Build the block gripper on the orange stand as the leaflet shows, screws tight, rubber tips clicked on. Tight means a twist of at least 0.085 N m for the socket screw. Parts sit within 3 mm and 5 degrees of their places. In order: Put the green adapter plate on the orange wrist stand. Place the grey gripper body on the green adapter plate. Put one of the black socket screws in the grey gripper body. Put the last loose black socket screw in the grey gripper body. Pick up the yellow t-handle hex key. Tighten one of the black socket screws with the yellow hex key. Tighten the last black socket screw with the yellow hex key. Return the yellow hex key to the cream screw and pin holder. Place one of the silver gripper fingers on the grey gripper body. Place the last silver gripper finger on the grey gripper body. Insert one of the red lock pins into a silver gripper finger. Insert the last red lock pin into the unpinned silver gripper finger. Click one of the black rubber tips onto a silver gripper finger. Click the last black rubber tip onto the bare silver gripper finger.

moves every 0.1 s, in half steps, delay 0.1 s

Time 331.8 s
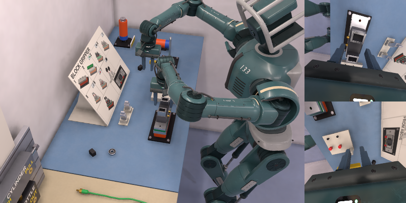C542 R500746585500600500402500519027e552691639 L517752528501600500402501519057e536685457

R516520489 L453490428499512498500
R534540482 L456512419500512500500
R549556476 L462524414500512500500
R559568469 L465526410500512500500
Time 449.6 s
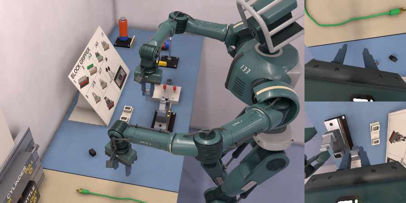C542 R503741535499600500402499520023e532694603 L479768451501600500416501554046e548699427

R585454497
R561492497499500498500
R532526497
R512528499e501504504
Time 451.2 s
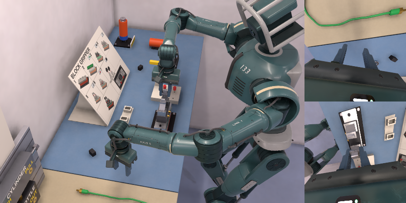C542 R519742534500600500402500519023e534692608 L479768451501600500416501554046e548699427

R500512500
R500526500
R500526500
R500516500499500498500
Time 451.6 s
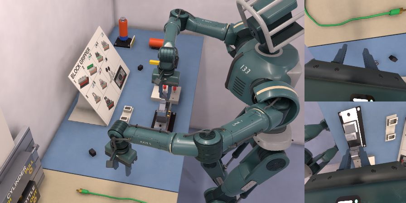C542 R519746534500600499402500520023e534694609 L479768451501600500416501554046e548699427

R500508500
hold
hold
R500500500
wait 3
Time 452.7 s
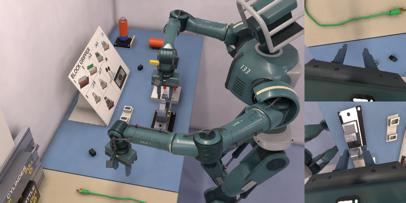C542 R519747534500600499402500520036e534695609 L479768451501600500416501554046e548699427

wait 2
R501456502498500501500
R507420510494500502500
R524442542483502507500
R541482576471506511496
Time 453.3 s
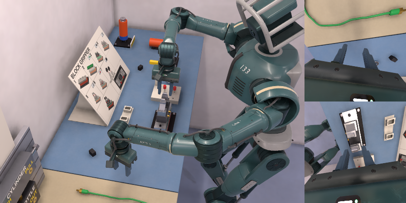C542 R519739535499600497402500520036e535691610 L479768451501600500416501554046e548699427

R545512593462508512500
R544524596462508512500
R539532592464506511500
R535538590464506511500
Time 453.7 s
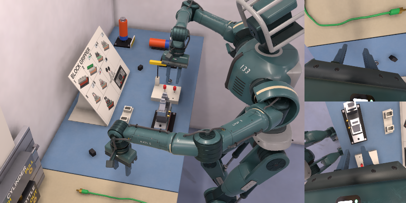C542 R528739554489595472403496525032e552698641 L479768451501600500416501554046e548699427

R530546589461506510500
R525552589459506511500
R518554582461506510500
R514554576461506510500
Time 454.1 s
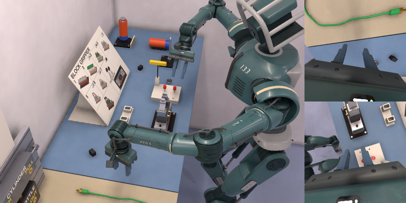C542 R535750575479580444405496531032e600704664 L479768451501600500416501554046e548699427

R507554566461504510500
R502556555464504511500e552494501
R497558546466504511500e521510502
R491550518477502509500
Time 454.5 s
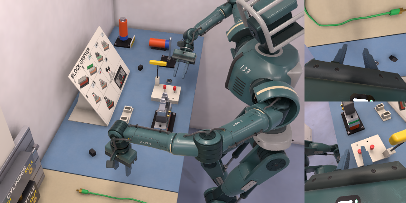C542 R537761588472562426406499535032e613701664 L479768451501600500416501554046e548699427

R487542492486502505500
R493526486494500502500
hold
hold
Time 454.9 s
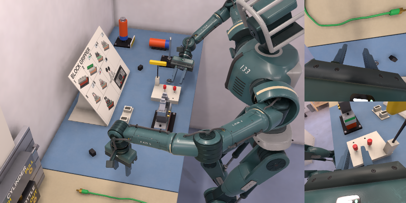C542 R535770589469551420407500536032e609704665 L479768451501600500416501554046e548699427

hold
R494508485
R489516474498500501490
R489518471
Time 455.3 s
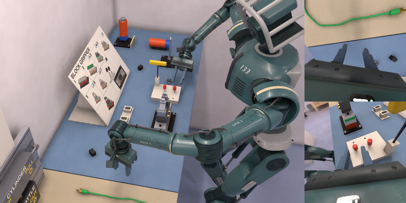C542 R534770588469551420407500536032e607704665 L479768451501600500416501554046e548699427

R492514474
R496508483
hold
hold
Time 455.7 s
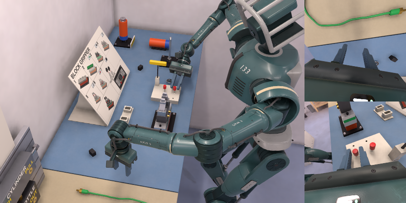C542 R532773582469550419407500536022e601706664 L479768451501600500416501554046e548699427

R498500501500500500478
hold
R500500500
hold
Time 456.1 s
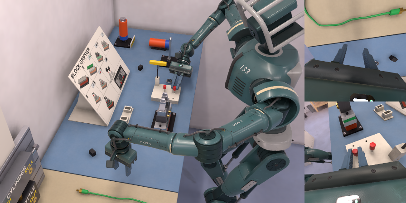C542 R532774582469550419407500536015e601706664 L479768451501600500416501554046e548699427

hold
hold
R500486500
R500472500
R500466500502500499500
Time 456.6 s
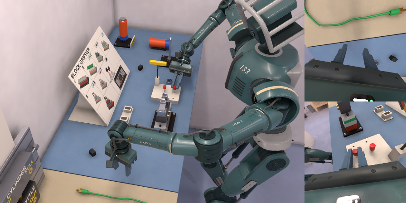C542 R532771582469550419407499536015e602706664 L479768451501600500416501554046e548699427

R499466498504500499500
R499458491516494506500
R498452487528490509500
R497448485538488513500
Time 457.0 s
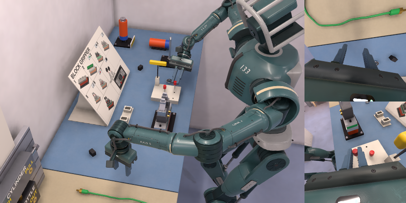C542 R532763581470556423406494533015e605704665 L479768451501600500416501554046e548699427

R492444478551478521500
R487442470565468528500
R477450460569464530500e378496482
R471464447568458531500e348482459 Le500500500
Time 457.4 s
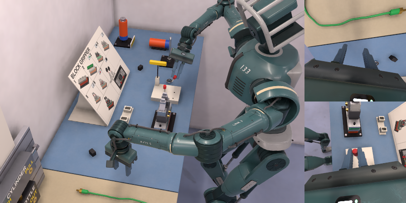C542 R530751576470579446405469507015e598704664 L479768451501600500416501554046e548699427

R479482434564450529500e337474437 Le500504500
R492496425563446527500e339470412
R516506421560444524500
R535512417561442521500
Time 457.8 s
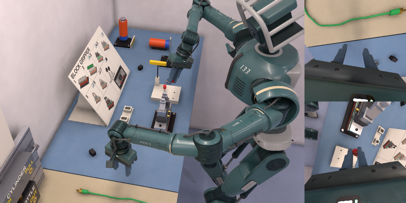C542 R528747558466592479424460448015e556697645 L479768451501600500416501554046e548700427

R545520418560442519500
R546526419561444518500
R546528419557444516500
R543526422551444514500e457474323
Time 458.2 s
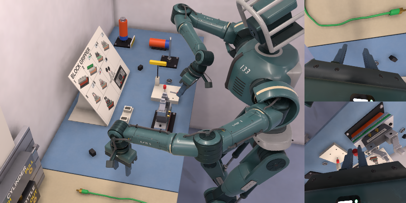C542 R537752543458590503455481413015e537692617 L479768451501600500416501554046e548700427

R515518448533460509500
R488510476515478504500
R484504494504490499500
hold
